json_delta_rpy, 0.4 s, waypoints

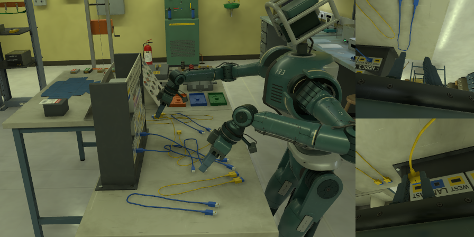R 608 -309 974, 48 0 -88, 0 100 0, 23. L 421 370 1059, 56 -14 -82, 26 97 1, 37. Base. Camera 481 1386 1615, 2 -93 -37, -100 0 -3

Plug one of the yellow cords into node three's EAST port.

{"right": {"position": {"x": 21.6, "y": 0.3, "z": -4.1}, "rotation": {"roll": 0.0, "pitch": -0.2, "yaw": 0.0}, "grip": 0.00}, "left": {"position": {"x": -0.1, "y": 0.0, "z": 0.0}}, "base": {"forward": 0.2, "left": 0.0, "turn_left": 0.0}}
